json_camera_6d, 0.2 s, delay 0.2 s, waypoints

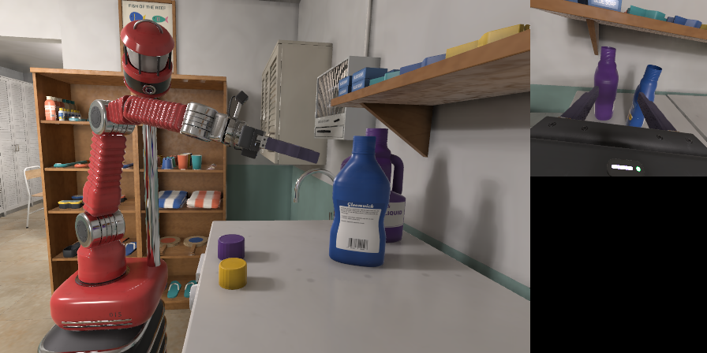R 107 -50 681, 96 28 0, -4 14 -99, 92. Camera 1360, 3 -99 -14
{"arm": {"position": [0.107, -0.050, 0.681], "rotation": [0.282, -0.948, -0.146, -0.040, 0.141, -0.989], "gripper": 0.092}}

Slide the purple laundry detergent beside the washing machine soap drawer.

{"arm": {"position": [0.152, -0.099, 0.714], "rotation": [0.223, -0.964, -0.148, -0.048, 0.141, -0.989], "gripper": 0.092}}
